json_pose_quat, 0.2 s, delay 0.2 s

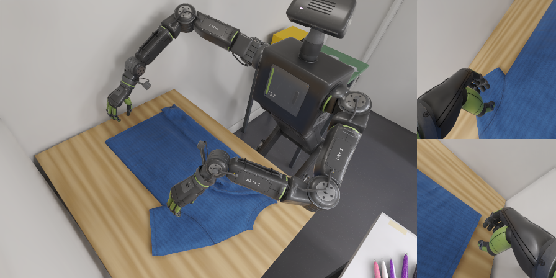R 545 -460 91, 1 0 -100, 100 8 1, 33, tips 15 23 124, 21 71 125, 4 71 125, -13 71 121, -27 73 110. L 583 40 93, -3 3 -100, -93 37 4, 33, tips 15 -22 124, 21 -71 126, 4 -71 125, -13 -72 122, -28 -73 109. Base. Camera 830 387 875, -47 -49 -74, -77 64 6
{"right": {"position": [0.545, -0.460, 0.091], "rotation": [0.003, 0.677, 0.736, 0.001], "gripper": 0.033, "thumb": [0.015, 0.023, 0.124], "index": [0.021, 0.071, 0.125], "middle": [0.004, 0.071, 0.125], "ring": [-0.013, 0.071, 0.121], "little": [-0.027, 0.073, 0.110]}, "left": {"position": [0.583, 0.040, 0.093], "rotation": [0.005, 0.560, -0.828, -0.020], "gripper": 0.033, "thumb": [0.015, -0.022, 0.124], "index": [0.021, -0.071, 0.126], "middle": [0.004, -0.071, 0.125], "ring": [-0.013, -0.072, 0.122], "little": [-0.028, -0.073, 0.109]}, "base": [0.000, 0.000, 0.000]}

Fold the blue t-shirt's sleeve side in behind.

{"right": {"position": [0.549, -0.461, 0.090], "rotation": [0.002, 0.676, 0.737, 0.000], "gripper": 0.034, "thumb": [0.015, 0.022, 0.124], "little": [-0.027, 0.072, 0.110]}, "left": {"position": [0.585, 0.040, 0.091], "rotation": [0.006, 0.560, -0.828, -0.022], "thumb": [0.015, -0.023, 0.125], "index": [0.021, -0.070, 0.125]}, "base": [0.015, 0.001, -0.036]}
